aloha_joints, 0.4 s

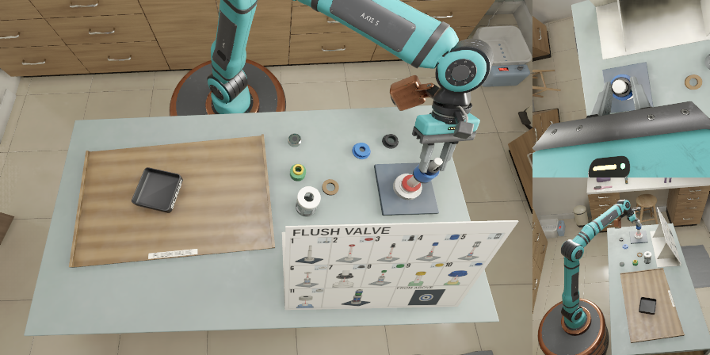R joints -13 12 80 -26 66 -128, 868 98 1045, 45 -30 -84, -55 -84 0, 32. Base. Camera 868 -363 1688, -31 20 -93, 60 80 -3
[-0.230, 0.217, 1.390, -0.448, 1.152, -2.228, 0.29, 0.000, 0.000, 0.000]

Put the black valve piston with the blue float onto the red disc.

[-0.230, 0.218, 1.494, -0.470, 1.058, -2.178, 0.19, 0.000, 0.000, 0.000]
